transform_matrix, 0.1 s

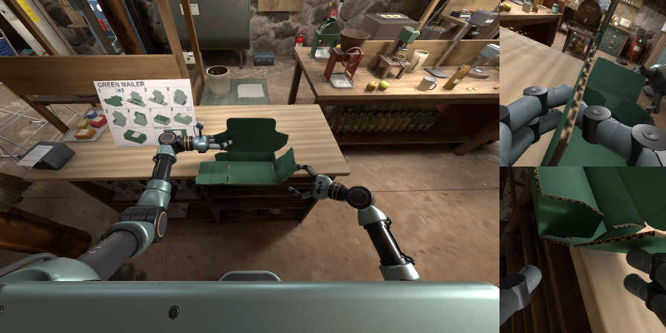R 489 -181 913, 58 69 -44, 74 -22 63, 68, tips 0 -43 145, 12 42 146, -12 41 146. L 615 79 994, 13 -98 -11, -94 -16 31, 0, tips 0 -5 139, 12 -15 144, -12 -23 145. Base. Head 0 53. Camera 123 0 1485, 60 0 -80, 0 -100 0
right matrix: -0.340 0.741 0.579 0.489 0.692 -0.220 0.688 -0.181 0.637 0.634 -0.438 0.913; gripper: 0.068; thumb: 0.000 -0.043 0.145; index: 0.012 0.042 0.146; middle: -0.012 0.041 0.146
left matrix: 0.322 -0.937 0.135 0.615 -0.060 -0.162 -0.985 0.079 0.945 0.309 -0.109 0.994; gripper: 0.000; thumb: 0.000 -0.005 0.139; index: 0.012 -0.015 0.144; middle: -0.012 -0.023 0.145
base: 0.000 0.000 0.000
head: 0.000 0.926

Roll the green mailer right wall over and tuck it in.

right matrix: -0.236 0.778 0.582 0.484 0.662 -0.310 0.683 -0.152 0.712 0.546 -0.442 0.921; gripper: 0.067; middle: -0.012 0.042 0.146
left matrix: 0.355 -0.926 0.127 0.613 -0.071 -0.163 -0.984 0.078 0.932 0.340 -0.124 0.978; thumb: 0.000 -0.023 0.126; index: 0.012 0.003 0.137; middle: -0.012 -0.002 0.138
